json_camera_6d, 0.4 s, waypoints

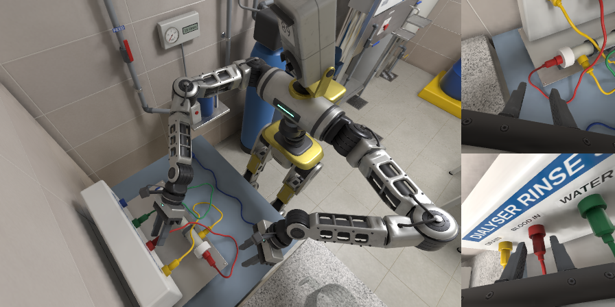R -223 257 716, -35 93 8, -60 -29 75, 40. L 44 310 709, -63 60 49, -14 -71 69, 40. Base. Camera 911, 4 -57 -82
{"right": {"position": [-0.223, 0.257, 0.716], "rotation": [-0.719, -0.214, -0.661, -0.598, -0.293, 0.746], "gripper": 0.040}, "left": {"position": [0.044, 0.310, 0.709], "rotation": [-0.766, -0.368, -0.528, -0.136, -0.709, 0.692], "gripper": 0.040}, "base": [0.000, 0.000, 0.000]}

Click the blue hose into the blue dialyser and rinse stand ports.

{"right": {"position": [-0.206, 0.208, 0.704], "rotation": [-0.727, -0.236, -0.645, -0.564, -0.330, 0.757], "gripper": 0.040}, "left": {"position": [0.059, 0.304, 0.720], "rotation": [-0.704, -0.180, -0.687, -0.436, -0.654, 0.618], "gripper": 0.040}, "base": [0.000, 0.000, 0.000]}
